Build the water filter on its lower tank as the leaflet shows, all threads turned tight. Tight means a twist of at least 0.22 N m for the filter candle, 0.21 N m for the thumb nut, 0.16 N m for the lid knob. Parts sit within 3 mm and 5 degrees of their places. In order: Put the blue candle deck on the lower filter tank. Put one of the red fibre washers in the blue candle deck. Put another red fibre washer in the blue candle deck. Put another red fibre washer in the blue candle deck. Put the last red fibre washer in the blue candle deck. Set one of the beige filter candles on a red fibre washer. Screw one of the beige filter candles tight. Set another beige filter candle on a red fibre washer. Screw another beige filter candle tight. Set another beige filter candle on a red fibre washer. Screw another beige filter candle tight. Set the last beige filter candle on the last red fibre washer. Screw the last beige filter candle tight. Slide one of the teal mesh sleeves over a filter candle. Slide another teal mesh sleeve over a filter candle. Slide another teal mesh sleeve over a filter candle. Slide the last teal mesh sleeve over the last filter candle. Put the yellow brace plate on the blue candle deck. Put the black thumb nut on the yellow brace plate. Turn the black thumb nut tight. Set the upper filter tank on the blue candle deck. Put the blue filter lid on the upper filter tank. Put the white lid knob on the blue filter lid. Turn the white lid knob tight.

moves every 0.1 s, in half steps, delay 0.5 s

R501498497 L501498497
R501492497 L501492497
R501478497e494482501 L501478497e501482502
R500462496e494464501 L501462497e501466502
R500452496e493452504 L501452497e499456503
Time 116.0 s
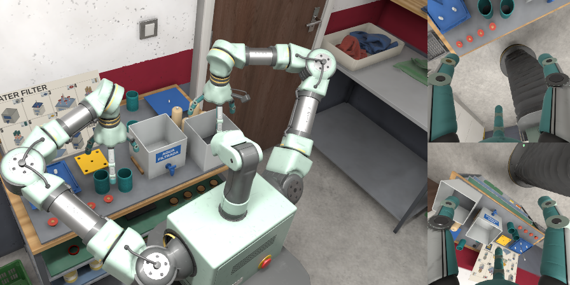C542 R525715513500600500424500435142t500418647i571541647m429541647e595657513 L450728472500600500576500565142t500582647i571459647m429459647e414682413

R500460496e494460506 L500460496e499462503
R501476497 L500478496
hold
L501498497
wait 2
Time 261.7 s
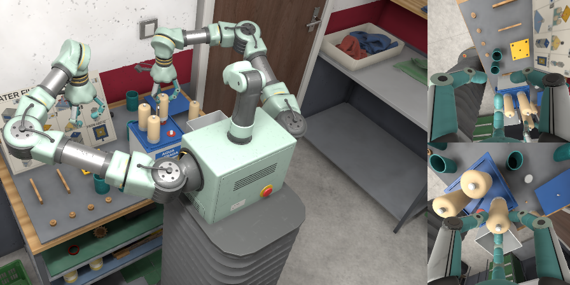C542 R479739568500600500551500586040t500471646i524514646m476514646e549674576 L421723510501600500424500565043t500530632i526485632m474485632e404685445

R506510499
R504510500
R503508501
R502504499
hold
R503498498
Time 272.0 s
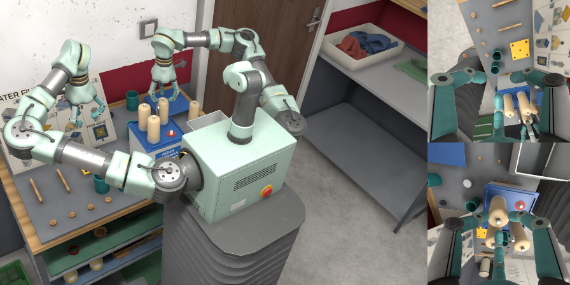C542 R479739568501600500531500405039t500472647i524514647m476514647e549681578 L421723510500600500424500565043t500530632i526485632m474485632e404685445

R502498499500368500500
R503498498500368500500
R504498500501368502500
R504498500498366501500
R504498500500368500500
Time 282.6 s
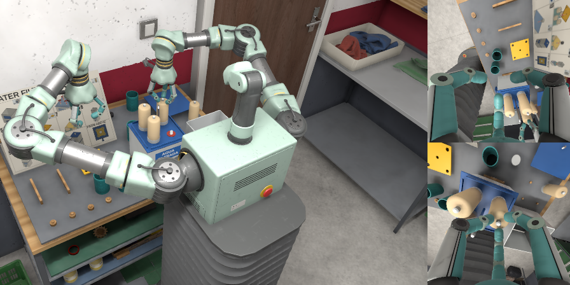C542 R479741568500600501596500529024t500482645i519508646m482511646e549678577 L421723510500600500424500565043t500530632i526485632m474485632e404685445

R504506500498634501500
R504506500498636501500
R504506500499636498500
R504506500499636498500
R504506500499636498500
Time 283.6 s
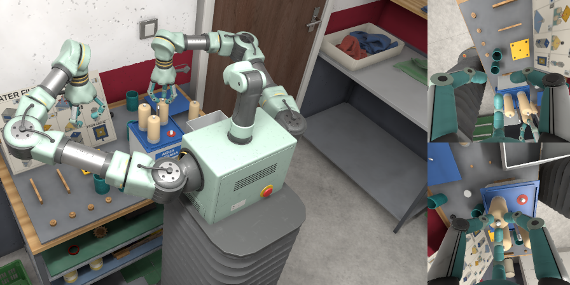C542 R479741568500600500481500402023t500482645i518508646m482510646e549686579 L421723509500600500424500565043t500530632i526485632m474485632e404685445

R504506500500596500500
R506506499497560499500
R506506499497530499500
hold
hold
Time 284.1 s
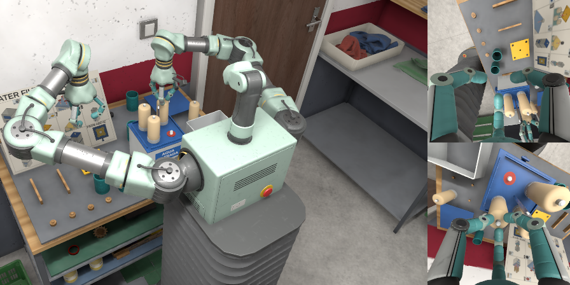C542 R479741568500600500406500465023t500482645i518508646m482510646e548691580 L421723509500600500424500565043t500530632i526485632m474485632e404685445

R506506499
Rt500501499
R506498499t500497500i498501499m502499498
R506490499500496500500t500490501i506505501m494503500
R506488499500468500500t500485502i512508501m489506500
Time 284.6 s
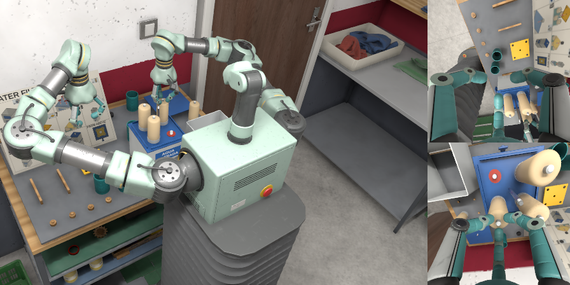C542 R479741568500600500400500508023t500482645i518508646m482511646e548694580 L421723510500600500424500565043t500530632i526485632m474485632e404685445

R504490500500434500500t500487501
R504494500500402500500
R502498499500384500500i504502500
R502498499501374502500
R503498498500370500500
R504496500500370500500
R504496500500370500500
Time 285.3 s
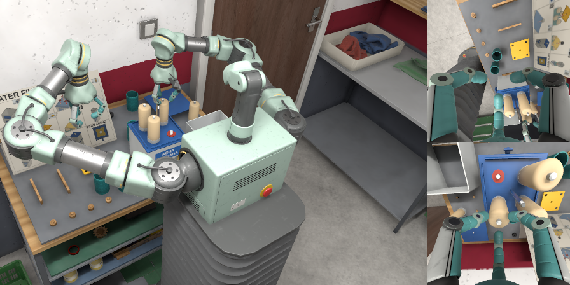C542 R479740568500600500400500491044t500469647i526515646m474515646e548692580 L421723510500600500424500565043t500530632i526485632m474485632e404685445

R503498498501370502500
R503498498501372502500
R503498498500388500500
R503498501500410500500e496496498
R503508498500444500500
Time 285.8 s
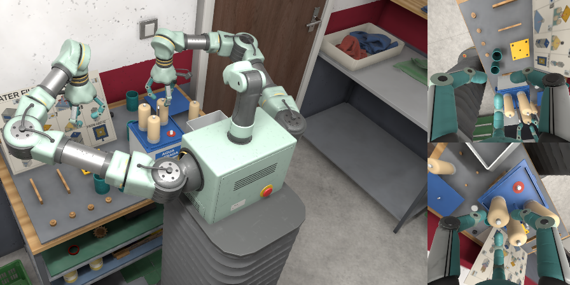C542 R479740568500600500450500413051t500466646i530517646m471517646e549686579 L421723510500600500424500565043t500530632i526485632m474485632e404685445

R504518500
R504526500
R504526500t500504500i496498500m503498500
R502516499t500511500i490495500m509495500
Rt500503499i495498499m504498499
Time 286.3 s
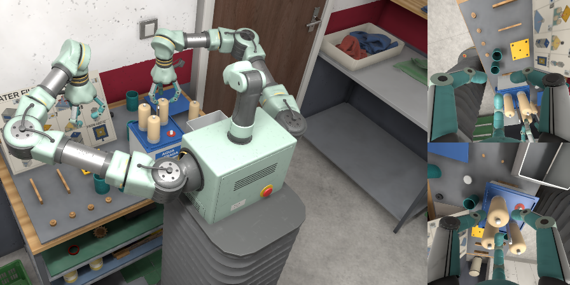C542 R479740568500600500538500407051t500466646i530517646m471517646e549682578 L421723510500600500424500565043t500530632i526485632m474485632e404685445

Rt500506498i492495497m508495497
Rt500509496i487493494m513492494
Rt500511496i487493494
R503498498500506500500
R504498500500528500500
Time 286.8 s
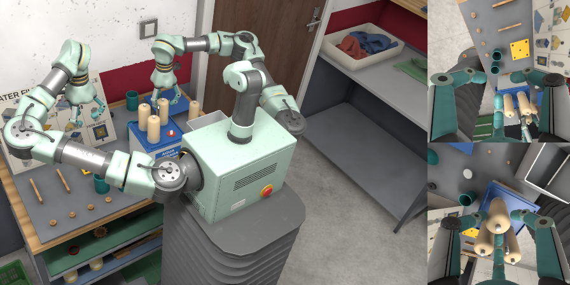C542 R479745568500600500548500412045t500470647i526515647m474515646e549685579 L421723510500600500424500565043t500530632i526485632m474485632e404685445

R503498498500552500500
R503498498500574500500
R504498500500584500500
R504496500500590500500
R504496500500592500500m510490495
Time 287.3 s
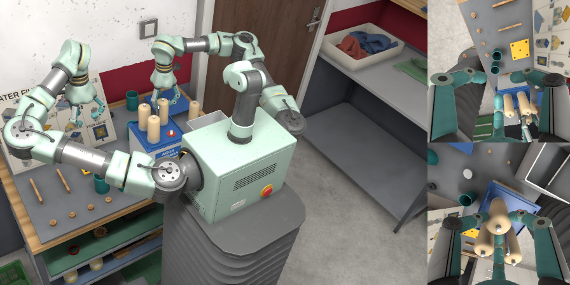C542 R479745568500600500548500412041t500471646i524514646m476514646e549685579 L421723510500600500424500565043t500530632i526485632m474485632e404685444

R504498500500592500500t500509497i486497495
R504496500500590500500i484500495m508486495
R503496498500584500500i484502495m506484495
R503496498500572500500i484504496m505481495
R503496501501548502500t500510497i486504497m503478495
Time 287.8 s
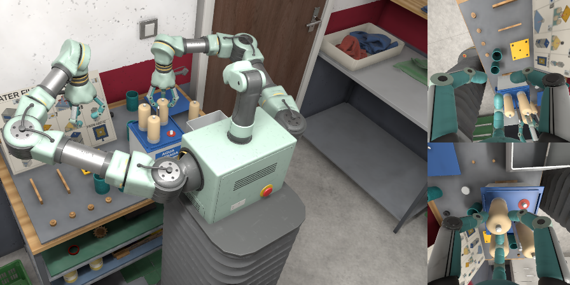C542 R479745568500600500496500400041t500471646i526511646m477516645e549688580 L421723510501600500424500565043t500530632i526485632m474485632e404685444

hold
Rt500512496i489503497
hold
hold
Rt500506498i496500499m502490498
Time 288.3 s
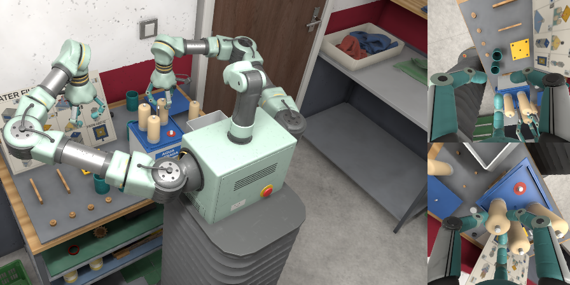C542 R479745567501600500437500422040t500471646i525509645m481521645e548691580 L421723509500600500424500565043t500530632i526485632m474485632e404685444

Rt500499500i500499500m500499500
Rt500498500i501500500m498500500
Rt500497500i502501500m497500500
R504498502500502500500t500496500i502502500m496500500
R503494501t500498500
R502466499i501501500m498500500
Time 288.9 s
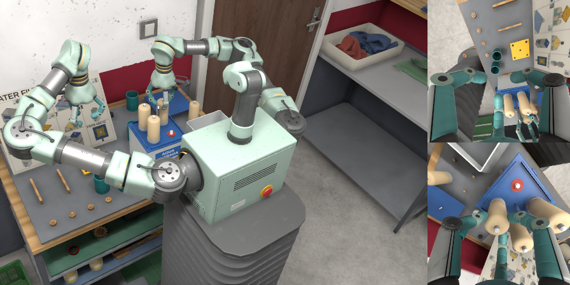C542 R479745567500600500430500429040t500470646i522513645m481521645e549692580 L421723509500600500424500565043t500530632i526485632m474485632e404685445

R504440502t500499500i504502500m496500500
R519436524500492500500t500498500i505503500m494498501
R535460549500486500500i505503501m493497501
R549506573498478501500m495496501
R557544585498476501500m496497501
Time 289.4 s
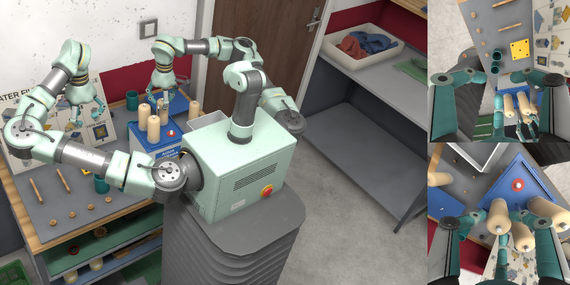C542 R479745568500600500429500430048t500466646i526515645m478523645e549691580 L421723510500600500424500565043t500530632i526485632m474485632e404685445

R560568590500474500500
R560574590500474500500
R557574589501474502500
R558572587501474502500
R558572587503474501500
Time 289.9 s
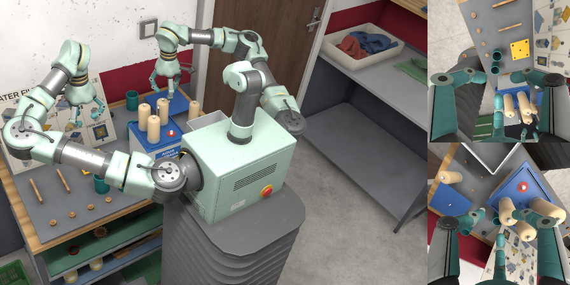C542 R482736573500600500433500426055t500464646i530518646m472521646e554685581 L421723509501600500424500565043t500530632i526485632m474485632e404685445

R559572588502474499500
R556572588502474499500
R555570586500474500500
R546560572501478502500
R540548558501482502500
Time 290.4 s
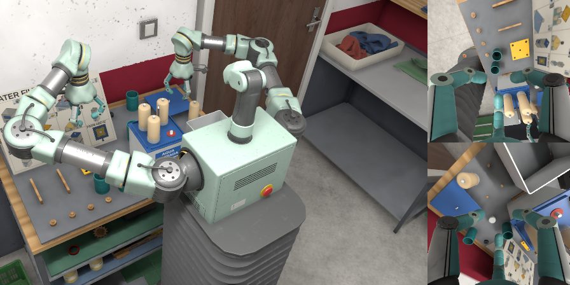C542 R495751594500600499449499414057t500464646i531518646m469518647e567694586 L421723510500600500424500565043t500530632i526485632m474485632e404685444

R524526532
R513510513
R503498501502498499500
hold
hold
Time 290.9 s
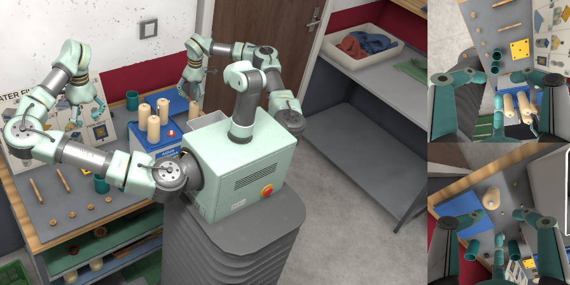C542 R507768614500600499467499405057t500464646i531518646m469518647e573703587 L421723510500600500424500565043t500530632i526485632m474485632e404685444

R500518496
R500538493m501499500
R500548493t500504499i495497499m506497498
R501540495t500501500i499500500m501499500
R502532496t500504499i494497498m506496498
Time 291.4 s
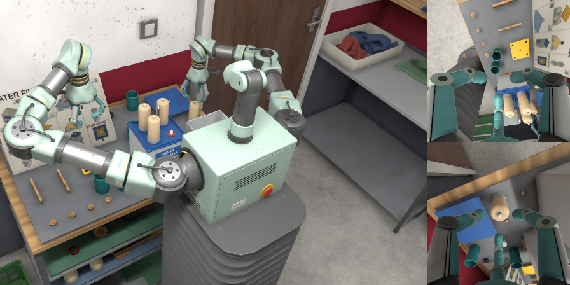C542 R511773620500600500474500404057t500464646i531518646m469518647e573704587 L421723510500600500424500565043t500530632i526485632m474485632e404685444

R503528498t500502501i498499501m502499501
R502516499t500510501i491495501m508495501
Rt500507501i496497501m501499501
Rt500503499i496497499m505497499
R503500498500502500500t500506496i490494495m510494495
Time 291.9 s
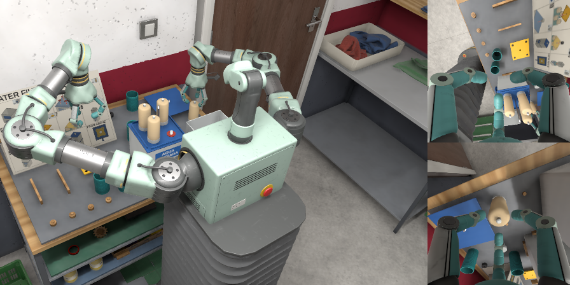C542 R511780619500600500474500403051t500466646i529517646m472517646e573709587 L421723510500600500424500565043t500530632i526485632m474485632e404685444

Rt500511495i484490492m517490492
R503494498500500500500t500512495i485491493m516491493
R503470498500486500500m515493494
R502442499501470502500i486492494
R501410497501452502500
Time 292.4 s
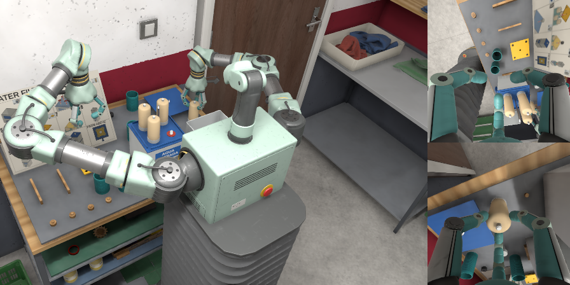C542 R511784619500600500474500404043t500470647i525515647m475514647e572711587 L421723510500600500424500565043t500530632i526485632m474485632e404685444

R501388497500440500500
R502376496500432500500
R500372496500430500500
R499372487500422500500
R495376477500414500500
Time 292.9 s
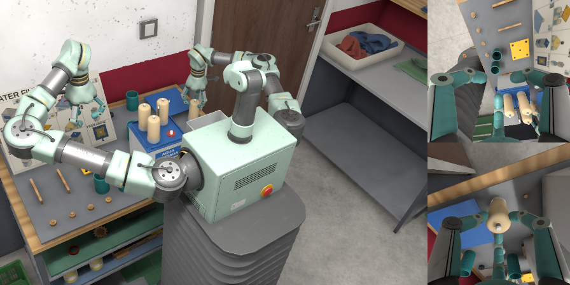C542 R511780619500600500480500402040t500471646i524514646m476513646e573709587 L421723510500600500424500565043t500530632i526485632m474485632e404685444

R489394455500402500500
R481416434500394500500
R475444412500388500500
R471464398500386500500
R467478389500386500500
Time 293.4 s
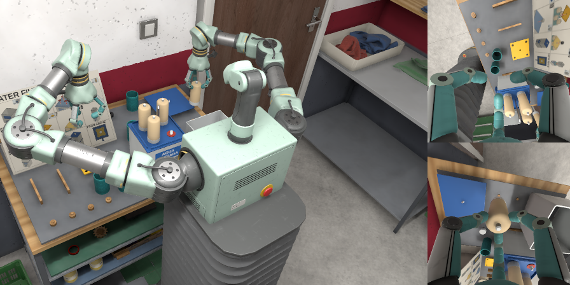C542 R510754619500600500531500405040t500471646i524514646m476513646e574692586 L421723510500600500424500565043t500530632i526485632m474485632e404685444

R466482387500388500500
R466484387500388500500
R466484387500388500500
R466482387500388500500
R466482387499388498500
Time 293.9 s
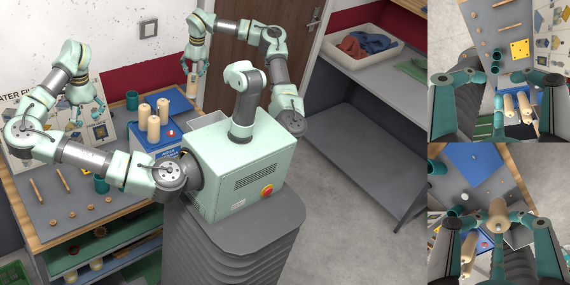C542 R507738606500600500587500450040t500471646i524514646m476513646e574679583 L421723510500600500424500565043t500530632i526485632m474485632e404685444

R467482389497388499500
R468486390497388499500e445490482
R472494400498392501500
R476508414498402501500
R484524444498422501500
